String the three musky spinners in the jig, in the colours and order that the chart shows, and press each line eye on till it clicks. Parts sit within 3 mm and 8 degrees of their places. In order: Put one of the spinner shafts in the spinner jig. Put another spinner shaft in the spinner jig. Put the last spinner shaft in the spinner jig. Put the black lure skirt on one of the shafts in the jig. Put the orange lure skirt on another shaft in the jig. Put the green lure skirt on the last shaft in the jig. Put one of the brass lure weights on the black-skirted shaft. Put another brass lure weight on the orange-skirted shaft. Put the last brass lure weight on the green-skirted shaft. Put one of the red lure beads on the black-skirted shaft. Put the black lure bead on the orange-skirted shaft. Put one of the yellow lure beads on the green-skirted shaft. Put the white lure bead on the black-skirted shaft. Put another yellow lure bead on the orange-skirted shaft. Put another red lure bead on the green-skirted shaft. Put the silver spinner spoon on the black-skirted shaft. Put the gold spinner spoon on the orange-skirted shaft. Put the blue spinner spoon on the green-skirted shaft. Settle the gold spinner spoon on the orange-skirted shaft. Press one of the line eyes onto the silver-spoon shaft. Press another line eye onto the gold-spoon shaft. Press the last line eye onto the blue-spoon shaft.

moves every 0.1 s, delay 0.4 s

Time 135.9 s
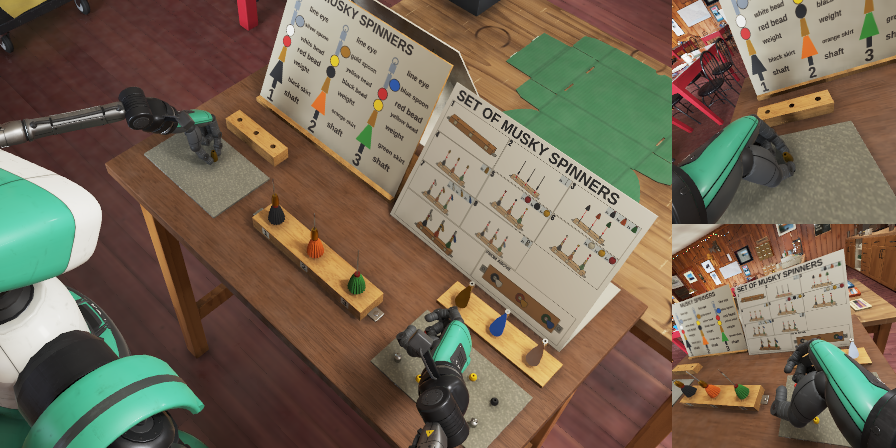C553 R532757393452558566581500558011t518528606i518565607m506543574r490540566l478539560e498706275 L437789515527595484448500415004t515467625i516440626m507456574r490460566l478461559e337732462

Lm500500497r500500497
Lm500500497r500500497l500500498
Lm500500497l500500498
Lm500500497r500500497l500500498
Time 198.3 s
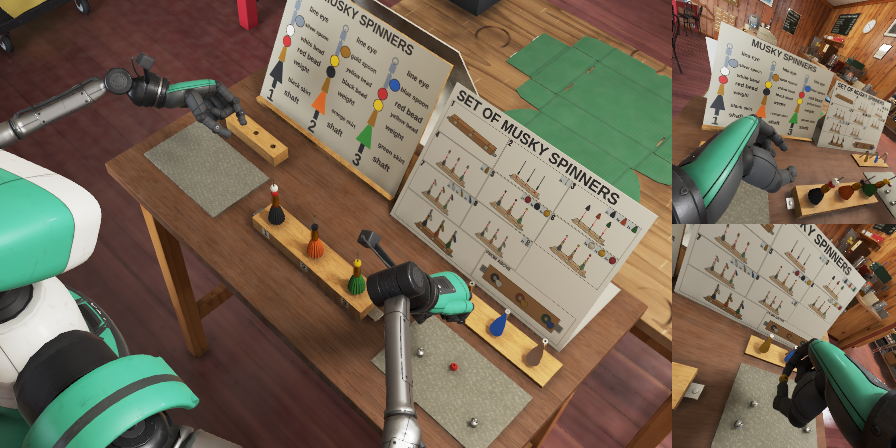C553 R540765404500600500587500550002t518534606i518558608m506545565r490542557l478541552e512714304 L453750497568550446438500422014t515473624i515432626m506457574r490460566l479461560e334737458

R456493538500494501500
R456498539500494501500
R457500539500494500500
R457502537500494500500
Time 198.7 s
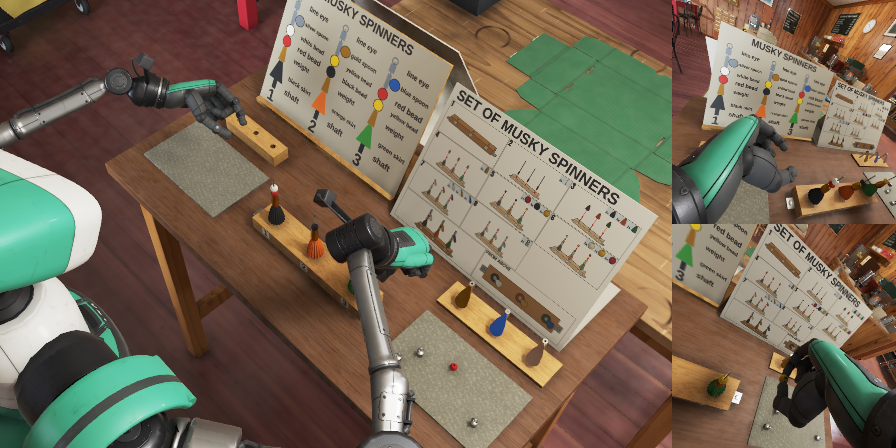C553 R524755418501600500582500558002t518534606i518558608m506545565r490542557l478541552e514713317 L453750497568550446438500422014t515473624i515432626m506457574r490460566l479461560e334737458

R459502535500494500500
R468502527501495500500
R479501518501497500500
R490500509
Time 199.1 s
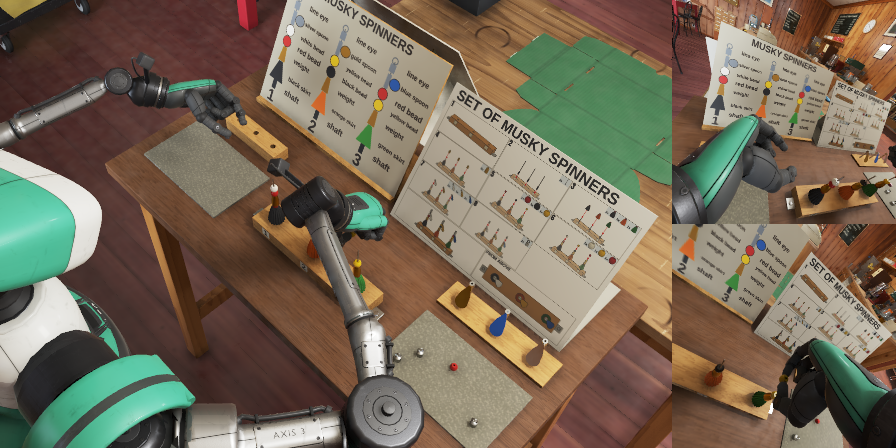C553 R507755434500600500576500565002t518534606i518558608m506545565r490542557l478541552e513714334 L453750497568550446438500422014t515473624i515432626m506457574r490460566l479461560e334737458

hold
hold
hold
hold
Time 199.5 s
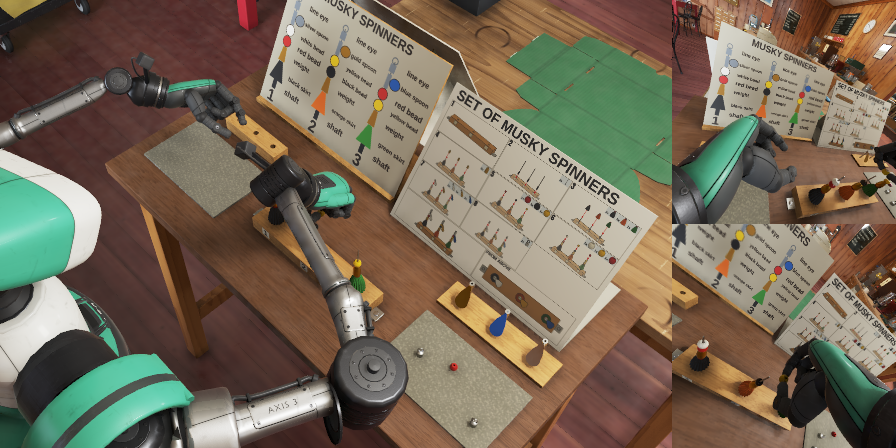C553 R495755445500600500573500569002t518534606i518558608m506545565r490542557l478541552e509714347 L453750497568550446438500422014t515473624i515432626m506457574r490460566l479461560e334737458

R498500501
R497501502
R496501503
R496501504
R496502503
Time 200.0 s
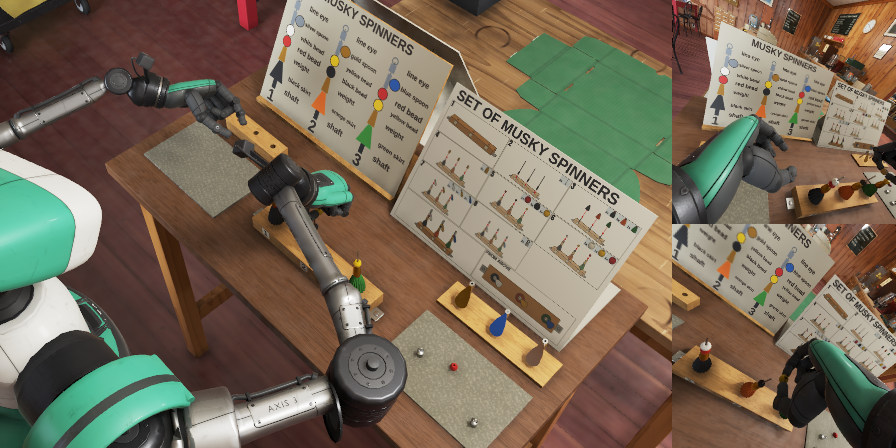C553 R495755445500600500573500569002t518534606i518558608m506545565r490542557l478541552e509714348 L453750497568550446438500422014t515473624i515432626m506457574r490460566l479461560e334737458

R497503502
R498504501
R499505500
R500506499
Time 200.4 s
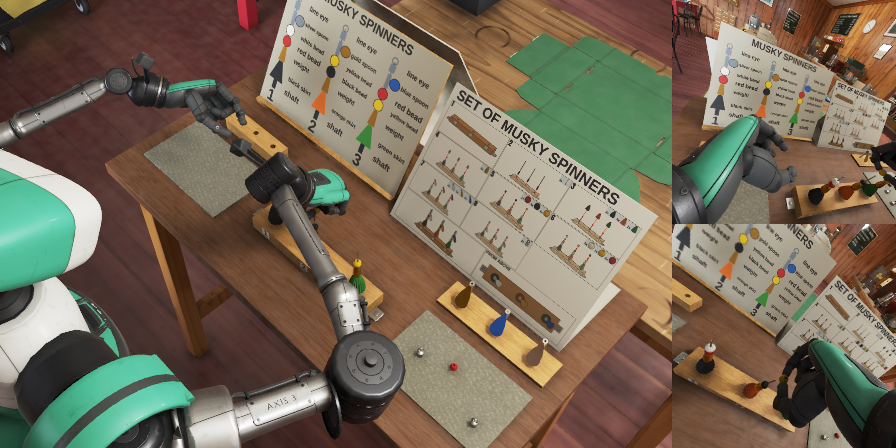C553 R493756446500600500573500569002t518534606i518558608m506545565r490542557l478541552e508714350 L453750497568550446438500422014t515473624i515432626m506457574r490460566l479461560e334737458

R500506499
R500506500
R500506500
R500506500
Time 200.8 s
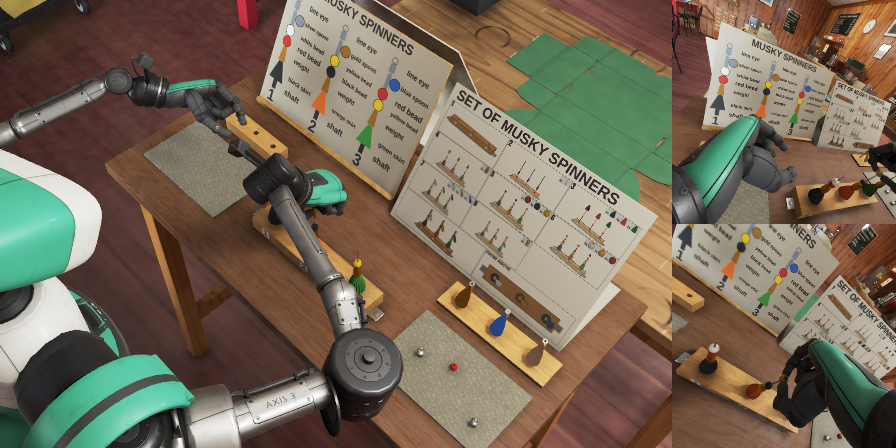C553 R492757447500600500573500569002t518534606i518558608m506545565r490542557l478541552e508715351 L453750497568550446438500422014t515473624i515432626m506457574r490460566l479461560e334737458

R500506500
R500505500
R500505500
R500505500
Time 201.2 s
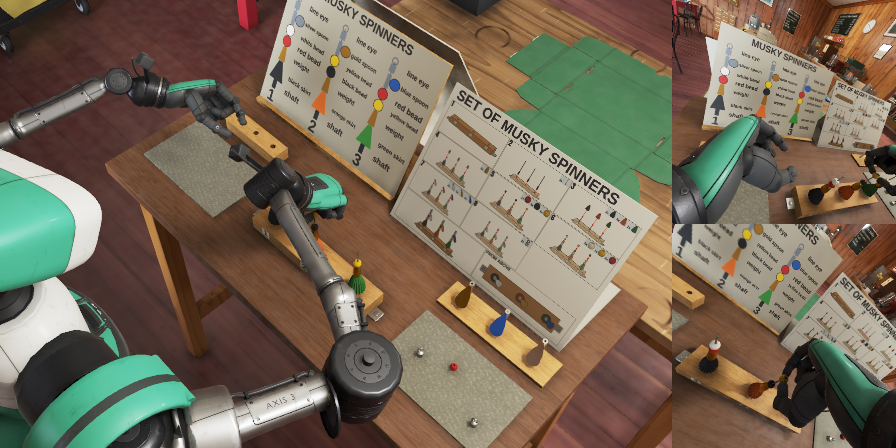C553 R492760447500600500573500569002t518534606i518558608m506545565r490542557l478541552e508716350 L453750497568550446438500422014t515473624i515432626m506457574r490460566l479461560e334737458

R500506500
R500506500
R500506500
R500505499
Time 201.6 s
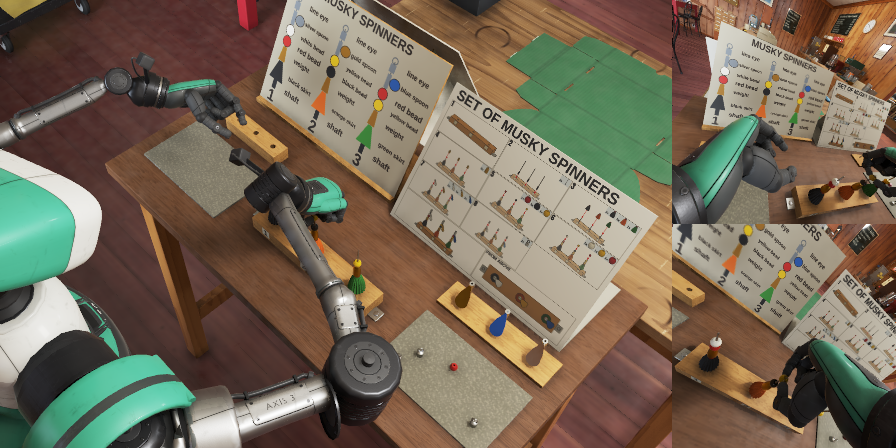C553 R492762447500600500573500569002t518534606i518558608m506545565r490542557l478541552e508717350 L453750497568550446438500422014t515473624i515432626m506457574r490460566l479461560e334737458

R500505499t501502500
Rt500501500i500499499
Rt500499500i500501500
Ri500502500
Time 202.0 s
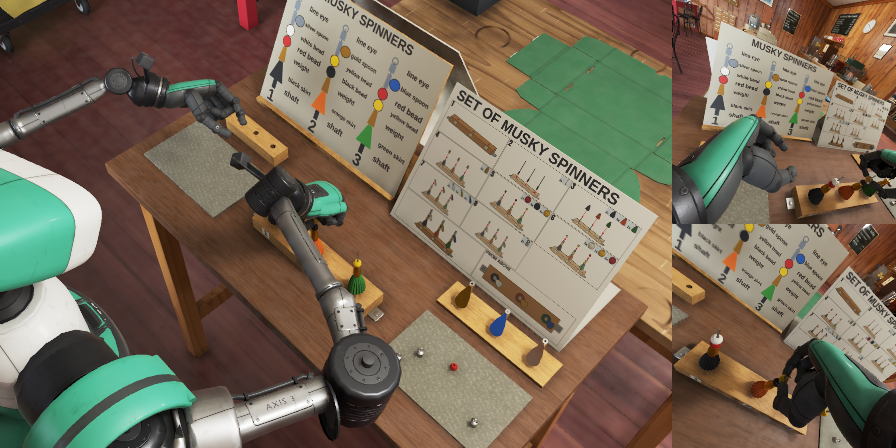C553 R492765447500600500573500569002t518534606i518558608m506545565r490542557l478541552e507718350 L453750497568550446438500422014t515473624i515432626m506457574r490460566l479461560e334737458

Rt500498500i500502500
Rt500497501i500502500
Rt500494501i499506500m500500502r500500501l500499501
Rt499497500i499505500m500499505r500498503l501498503
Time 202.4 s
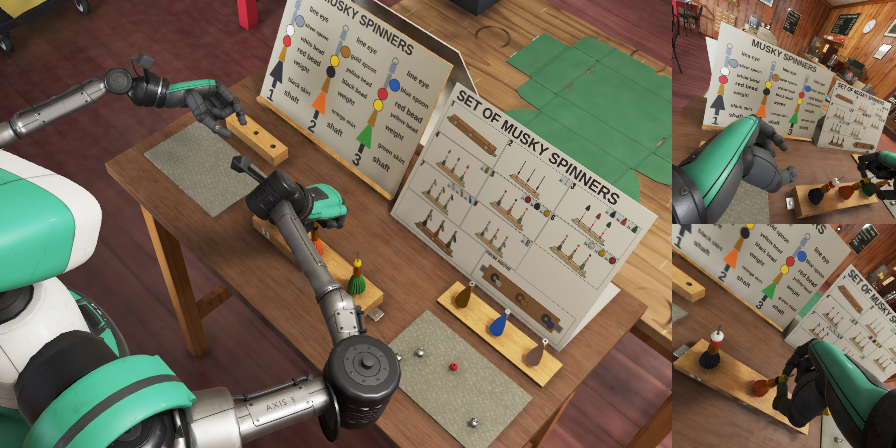C553 R492766447500600500573500569003t518533607i518559608m506545565r490542557l478541552e507719350 L453750497568550446438500422014t515473624i515432626m506457574r490460566l479461560e334737458

Rm500499507r500499506l500499503
Rm500499506l501498503
Rm500500504r500500504l500499504
Rm500500503l501499504
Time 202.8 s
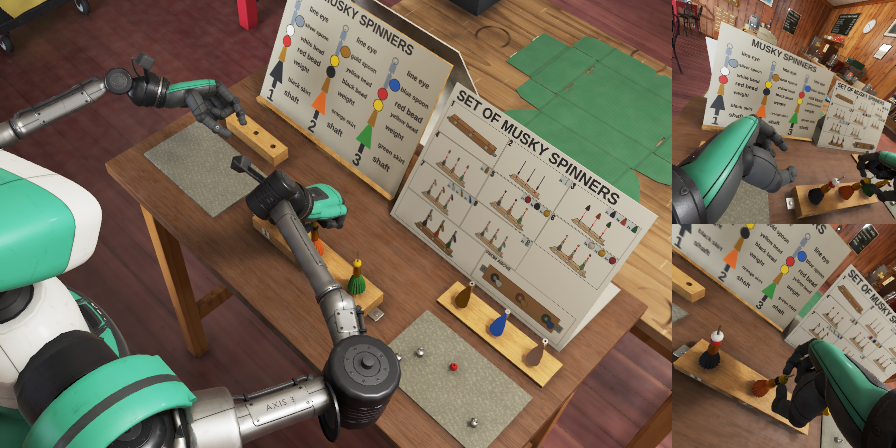C553 R493766447500600500573500569008t518530607i518562608m506545565r490542558l478541552e507719350 L453750497568550446438500422014t515473624i515432626m506457574r490460566l479461560e334737458

Rr500500502l500501503
Rr500500502l501500502
Rl500500501
R500498500
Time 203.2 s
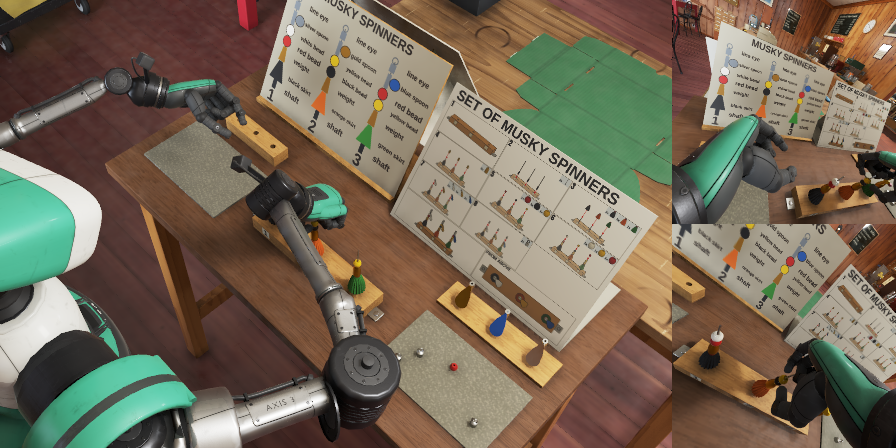C553 R493766447500600500573500569011t517528607i517566608m506544572r490541563l479539556e507719350 L453750497568550446438500422014t515473624i515432626m506457574r490460566l479461560e334737458

R500492500
R500483500
R500470500
R501461499
R505464495
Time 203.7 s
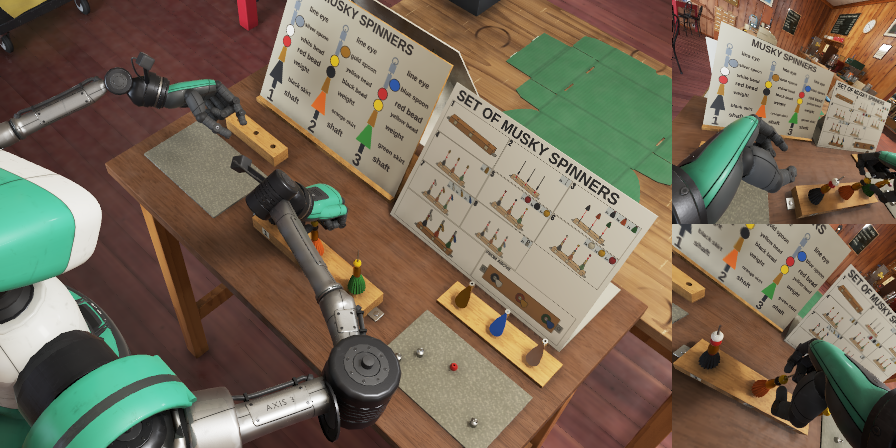C553 R493766447500600500573500569011t517528607i517566608m506544574r490540566l479539560e507718350 L453750497568550446438500422014t515473624i515432626m506457574r490460566l479461560e334737458

R511476489499501500500
R522488479499502500500
R533496470500503500500
R539499464500504500500
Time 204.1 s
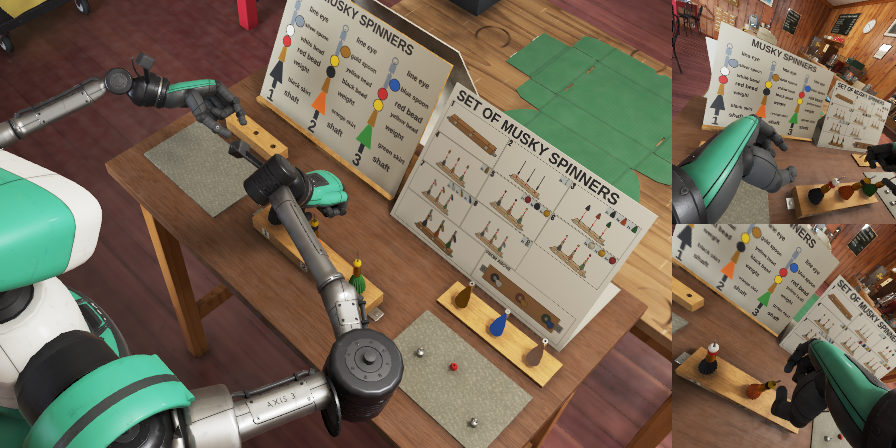C553 R493755447500600500573500569011t517528607i517566608m506544574r490540566l478539560e508714350 L453750497568550446438500422014t515473624i515432626m506457574r490460566l479461560e334737458

R541500463500505500500e509504459
R541501463500504500500e507502457
R540504463500504500500e504501458
R540509464500505500500
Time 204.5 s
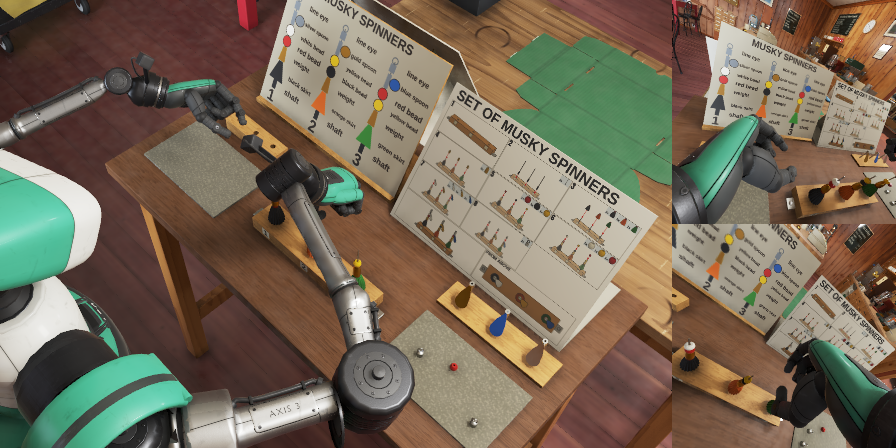C553 R501749439500600500574500567011t517528607i517566608m506544574r490540566l478539560e512711342 L453750497568550446438500422014t515473624i515432626m506457574r490460566l479461560e334737458

R539514465500505500500
R537522466499505500500
R535527468499504500500
R532533471500504500500
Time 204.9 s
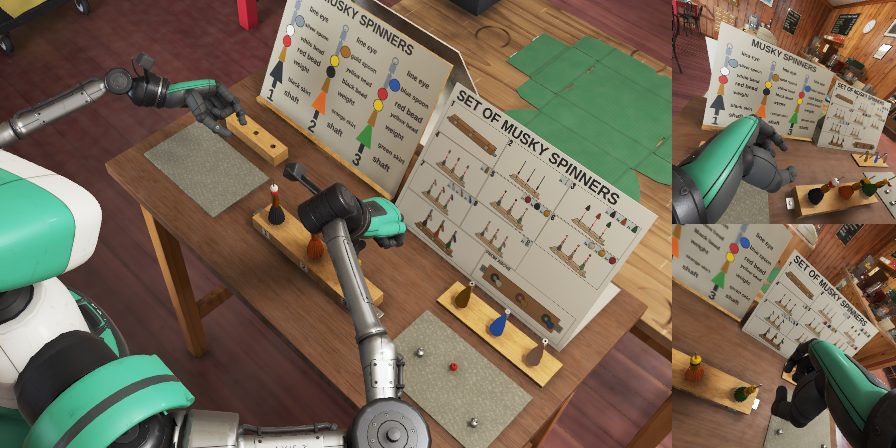C553 R517749423500600500578500562011t517528607i517566608m506544574r490540566l478539560e515711324 L453750497568550446438500422014t515473624i515432626m506457574r490460566l479461560e334737458

R531536472500504500500
R529539473500505500500
R528539474500505499500
R527539476500504499500
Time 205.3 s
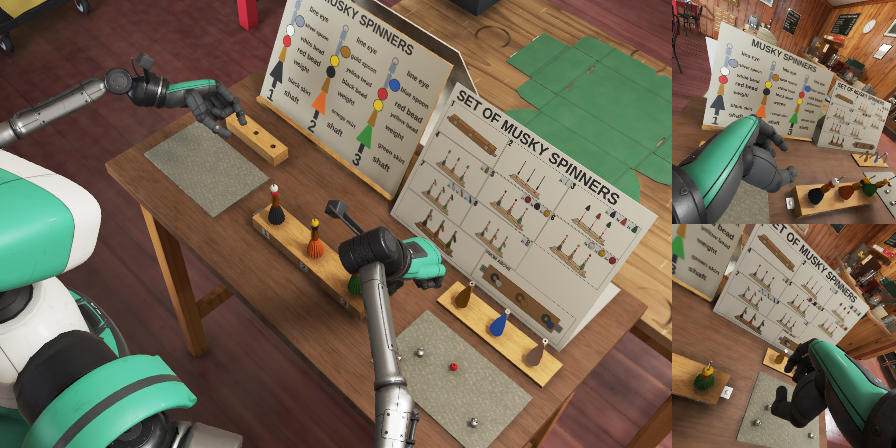C553 R532758409500600500582500557011t517528607i517566608m506544574r490540566l478539560e513713310 L453750497568550446438500422014t515473624i515432626m506457574r490460566l479461560e334737458

R525537477500504500500
R519529482
R512519489501502499500
R506509495
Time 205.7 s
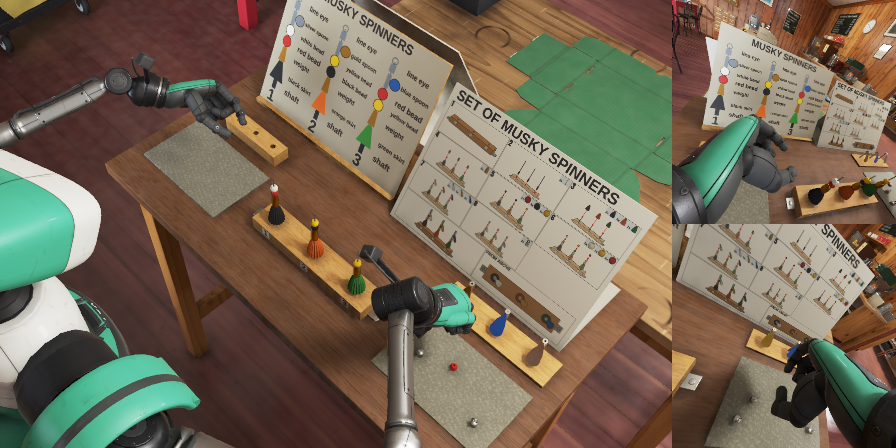C553 R544773398500600500586500552011t517528607i517566608m506544574r490540566l478539560e511715301 L453750497568550446438500422014t515473624i515432626m506457574r490460566l479461560e334737458

hold
R500499500500500500500
hold
hold
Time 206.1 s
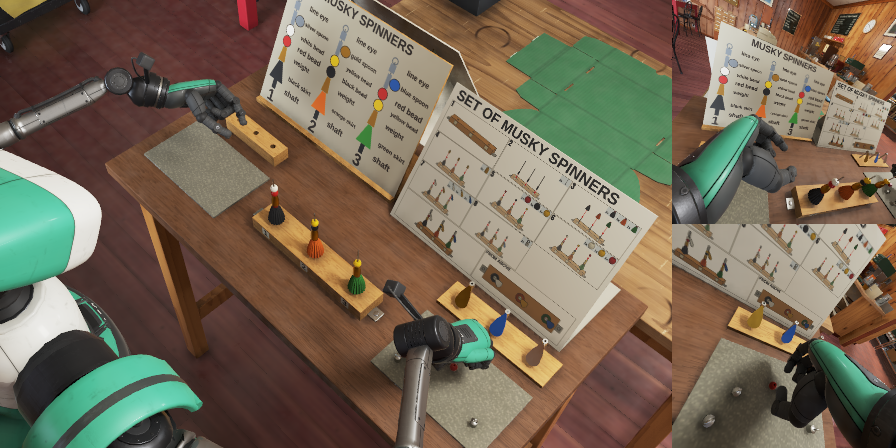C553 R552786391500600500588500548011t517528607i517566608m506544574r490540566l478539560e510717298 L453750497568550446438500422014t515473624i515432626m506457574r490460566l479461560e334737458

R499506500
R499512500
R499519500
R500520500
R500516500
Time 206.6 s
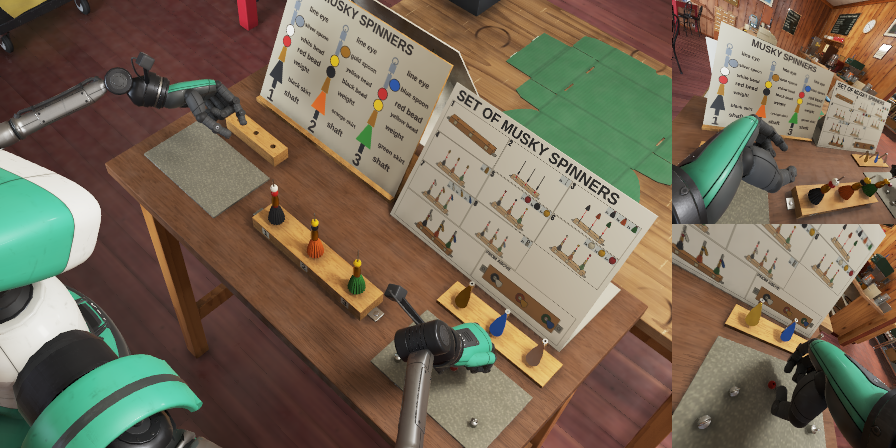C553 R553786390500600500588500548011t517528607i517566608m506544574r490540566l478539560e509718298 L453750497568550446438500422014t515473624i515432626m506457574r490460566l479461560e334737458

R500510500
R500505500
hold
hold
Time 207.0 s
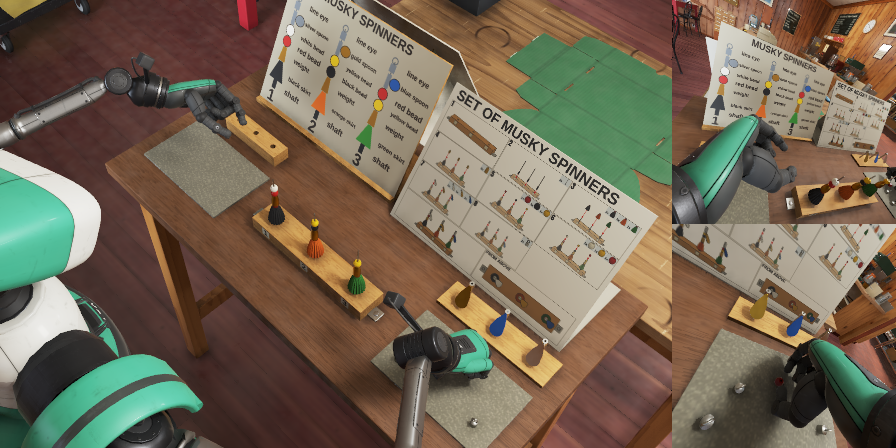C553 R552793390500600500588500548011t517528607i517566608m506544574r490540566l478539560e509720299 L453750497568550446438500422014t515473624i515432626m506457574r490460566l479461560e334737458

Rt500503500i500497500
Rt501505500i501495500
hold
Ri500495500
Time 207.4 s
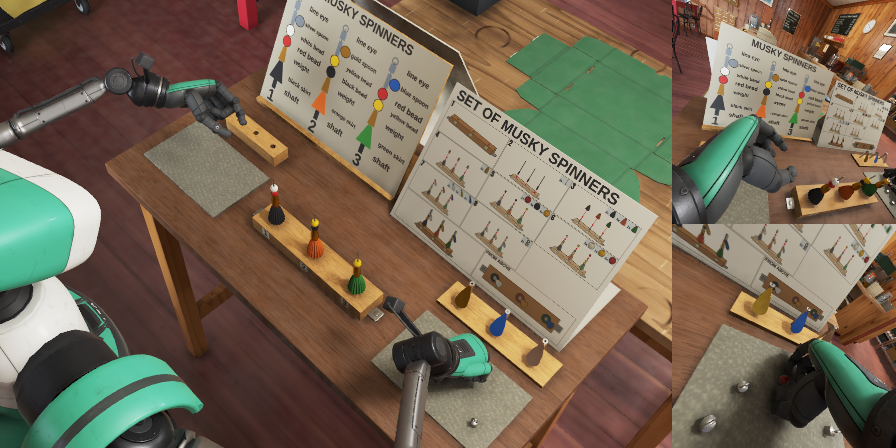C553 R552795390500600500588500548011t517528607i517566608m506544574r490540566l478539560e509721300 L453750497568550446438500422014t515473624i515432626m506457574r490460566l479461560e334737458

Ri500495500
Rt500501500
Rt500498500i500499500
Rt500501498i500498498m500500498r500500498l500501498
Rt500502498m500500497r500500497l501500497
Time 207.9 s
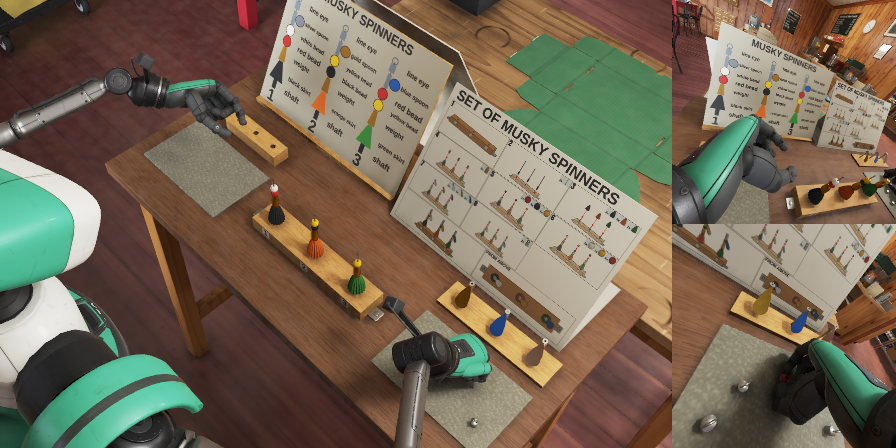C553 R552796390500600500588500548004t518533606i518561607m506544574r490540566l478539560e509721300 L453750497568550446438500422014t515473624i515432626m506457574r490460566l479461560e334737458

Rt500504498i500497499m500500497l501501497
Rt500503499m500500497r500500497l501501497
Rm500500497r500500497
Ri500496499m500500497l500500498
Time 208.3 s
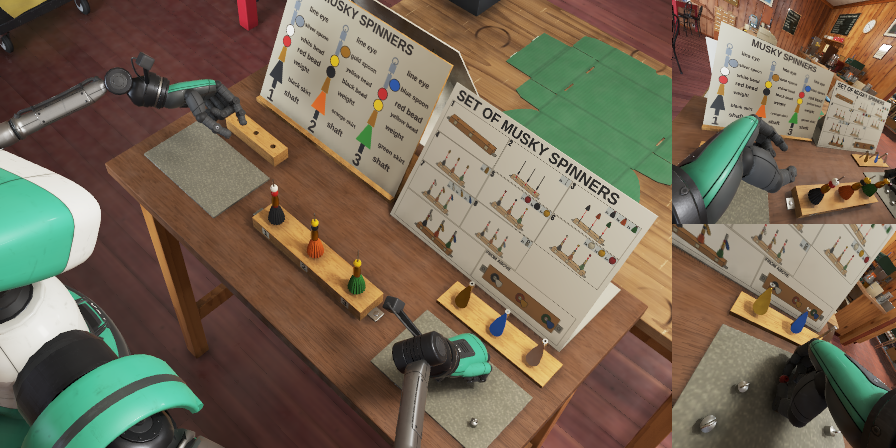C553 R552796390500600500588500548004t518532606i518559607m506544574r490540566l478539559e509721300 L453750497568550446438500422014t515473624i515432626m506457574r490460566l479461560e334737458

R500499500t500503499m500500497r500500497l500500498
R500494500m500500497l500500498
R500486500
R500473500m500501498r500501498l500501499
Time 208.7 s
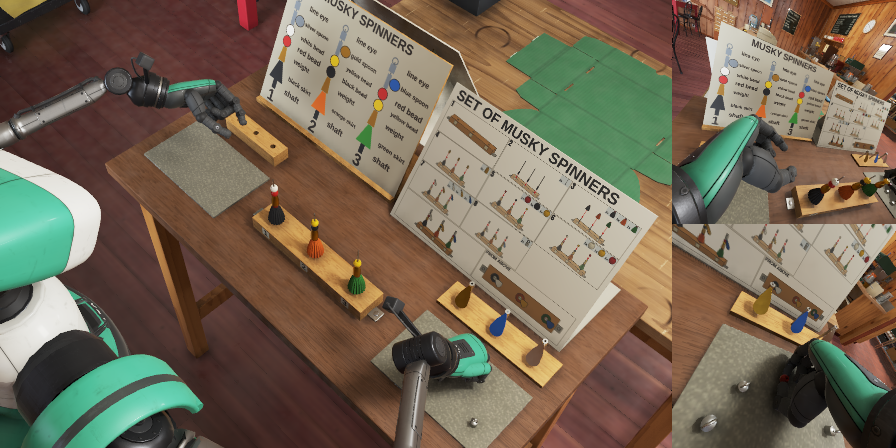C553 R552796390500600500588500548002t518534606i518558607m506544570r490540562l479540555e509721300 L453750497568550446438500422014t515473624i515432626m506457574r490460566l479461560e334737458

R498465502
R489461509500498500500
R480461517499496500500i501496498m500500499r499501499
R473462524499494500500
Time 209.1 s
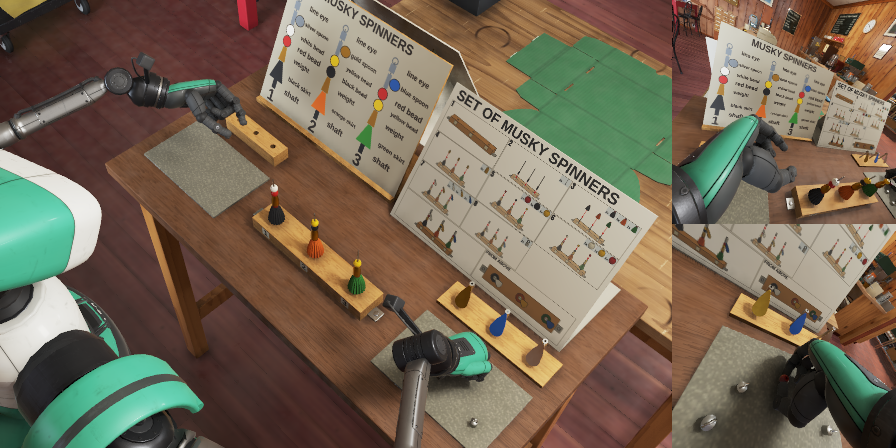C553 R552793391500600500588500548002t518534606i518558608m507544566r490540559l479540553e509720299 L453750497568550446438500422014t515473624i515432626m506457574r490460566l479461560e334737458

R467463528500493501500e506492515
R465463530500493501500
R465464530500493500500
R463468532500492500500
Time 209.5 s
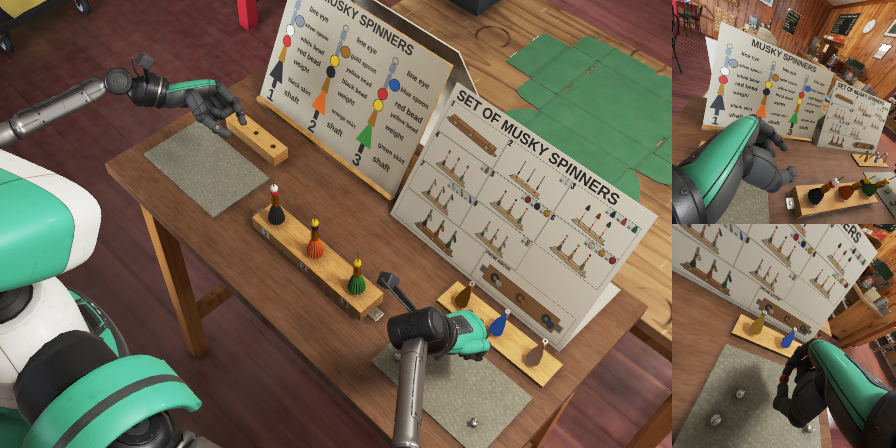C553 R548778394501600500587499550002t518534606i518558608m506545565r490541558l478541553e510716298 L453750497568550446438500422014t515473624i515432626m506457574r490460566l479461560e334737458

R461473533500491500500
R459482535500492501500
R460490534500494501500
R468497528500495500500
